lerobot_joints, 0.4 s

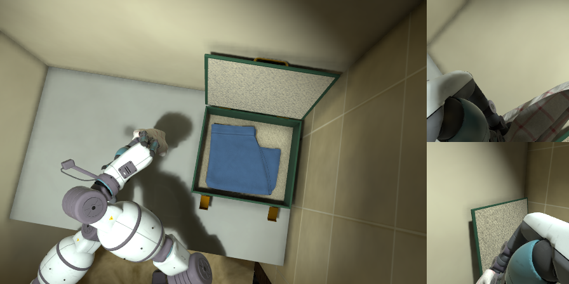R joints 50 -1 -31 99 -38 -109 87, 780 -57 446, 60 -3 -80, 29 -92 25, 0, tips 21 48 155, 30 65 155, 5 61 155. L joints 27 29 -42 106 -22 -33 141, 728 15 258, 57 -80 -17, -81 -58 0, 0, tips 19 -52 153, 31 -61 155, 6 -61 153. Torso joints 568. Base. Camera 629 -265 1330, 15 0 -99, -2 -100 0
{"right_j1.pos": 50.3, "right_j2.pos": -1.5, "right_j3.pos": -31.5, "right_j4.pos": 99.5, "right_j5.pos": -38.3, "right_j6.pos": -108.8, "right_j7.pos": 86.6, "right_grip.pos": 0, "right_thumb_x.pos": 20.8, "right_thumb_y.pos": 47.6, "right_thumb_z.pos": 154.6, "right_index_x.pos": 29.7, "right_index_y.pos": 64.6, "right_index_z.pos": 155.5, "right_middle_x.pos": 5.5, "right_middle_y.pos": 61.0, "right_middle_z.pos": 154.8, "left_j1.pos": 27.1, "left_j2.pos": 28.9, "left_j3.pos": -41.6, "left_j4.pos": 105.6, "left_j5.pos": -22.2, "left_j6.pos": -32.9, "left_j7.pos": 140.8, "left_grip.pos": 0, "left_thumb_x.pos": 18.7, "left_thumb_y.pos": -52.3, "left_thumb_z.pos": 153.1, "left_index_x.pos": 31.2, "left_index_y.pos": -61.3, "left_index_z.pos": 154.6, "left_middle_x.pos": 5.6, "left_middle_y.pos": -61.0, "left_middle_z.pos": 153.5, "t1.pos": 567.8, "forward.pos": 0.0, "left.pos": 0.0, "turn_left.pos": 0.0}

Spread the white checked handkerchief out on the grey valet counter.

{"right_j1.pos": 50.3, "right_j2.pos": -1.5, "right_j3.pos": -31.5, "right_j4.pos": 99.5, "right_j5.pos": -38.2, "right_j6.pos": -108.8, "right_j7.pos": 86.6, "right_grip.pos": 0, "right_thumb_x.pos": 25.9, "right_thumb_y.pos": 84.7, "right_thumb_z.pos": 138.0, "right_index_x.pos": 28.5, "right_index_y.pos": 40.5, "right_index_z.pos": 144.7, "right_middle_x.pos": 6.9, "right_middle_y.pos": 49.4, "right_middle_z.pos": 148.2, "left_j1.pos": 28.8, "left_j2.pos": 33.4, "left_j3.pos": -43.5, "left_j4.pos": 108.5, "left_j5.pos": -17.6, "left_j6.pos": -35.0, "left_j7.pos": 139.6, "left_grip.pos": 0, "left_thumb_x.pos": 25.1, "left_thumb_y.pos": -83.5, "left_thumb_z.pos": 139.3, "left_index_x.pos": 28.0, "left_index_y.pos": -39.5, "left_index_z.pos": 144.3, "left_middle_x.pos": 6.7, "left_middle_y.pos": -52.7, "left_middle_z.pos": 149.3, "t1.pos": 567.9, "forward.pos": 0.0, "left.pos": 0.0, "turn_left.pos": 0.0}
